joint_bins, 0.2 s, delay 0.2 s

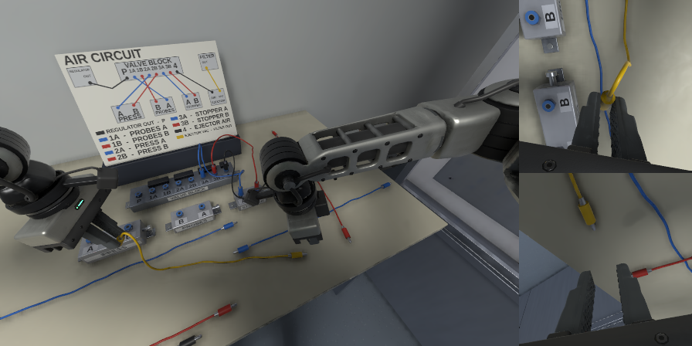R joints 91 22 -104 118 -92 100 7, 320 -111 101, -1 -37 -93, 100 -1 0, 24. L joints 122 86 -128 136 -87 77 -39, 293 280 129, 1 -17 -99, -100 -5 0, 12. Torso joints 452. Base. Head 0 45. Camera 122 0 477, 71 0 -71, 0 -100 0

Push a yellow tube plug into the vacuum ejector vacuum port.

125 111 122 117 128 129 129 55 125 128 130 128 127 127 128 0 129 128 128 128 128 128
